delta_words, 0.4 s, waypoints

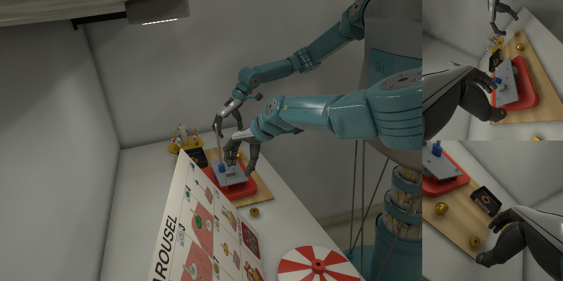R 12 469 1015, 0 100 0, -97 0 -23, 60, tips 15 5 124, 23 81 125, 6 80 126. L 27 426 686, -28 96 -8, 60 11 -79, 47, tips 15 -16 124, 24 -78 125, 6 -78 125. Base. Camera 1338, -6 44 90, 99 13 0

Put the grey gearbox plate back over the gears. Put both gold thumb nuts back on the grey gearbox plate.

R right 1 down 5 away 8 cw 1 close 22t500513500i500491500m500493500 L right 8 down 17 near 28 tipaway 3 ccw 17 tipright 3 close 11t500494500i500504500m500506500 B500500500
